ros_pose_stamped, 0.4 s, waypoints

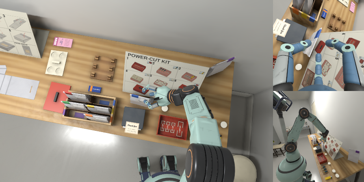R 462 71 231, 21 63 -74, 95 -31 0, 42, tips 0 -29 147, 25 15 147, -25 14 147. Base. Camera 272 140 1222, 21 -1 -98, -6 -100 0
pose: {position: {x: 0.4616, y: 0.0714, z: 0.2313}, orientation: {x: -0.755, y: -0.550, z: -0.289, w: 0.209}}
gripper: {position: 0.0419}
thumb: {thumb_x: 0.0000, thumb_y: -0.0290, thumb_z: 0.1468}
index: {index_x: 0.0249, index_y: 0.0146, index_z: 0.1468}
middle: {middle_x: -0.0251, middle_y: 0.0145, middle_z: 0.1467}
base: {forward: 0.0000, left: 0.0000, turn_left: 0.000}

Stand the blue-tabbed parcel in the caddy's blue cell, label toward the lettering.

pose: {position: {x: 0.4678, y: 0.0875, z: 0.1892}, orientation: {x: -0.757, y: -0.547, z: -0.290, w: 0.208}}
gripper: {position: 0.0240}
thumb: {thumb_x: 0.0000, thumb_y: -0.0186, thumb_z: 0.1469}
index: {index_x: 0.0168, index_y: 0.0097, index_z: 0.1469}
middle: {middle_x: -0.0170, middle_y: 0.0096, middle_z: 0.1468}
base: {forward: 0.0001, left: 0.0002, turn_left: 0.000}
